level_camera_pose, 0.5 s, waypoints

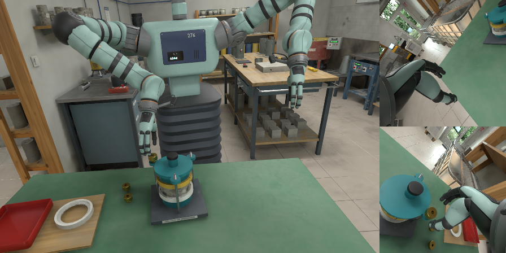R -150 367 652, 0 100 0, -22 0 -98, 53, tips 13 6 104, 20 72 105, 5 72 105. L 325 270 736, 0 100 0, 18 0 98, 55, tips 13 -5 105, 20 -73 106, 5 -73 105. Base. Camera 574, -3 42 91, 100 7 0
R463592413500600500478500402053t500500500i500500500m500500500 L581568434500600500518500598055t500500500i500500500m500500500 B500500500

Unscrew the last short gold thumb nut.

R463596413500600500478500402034t500512500i500488500m500489500 L582568434500600500518500598056
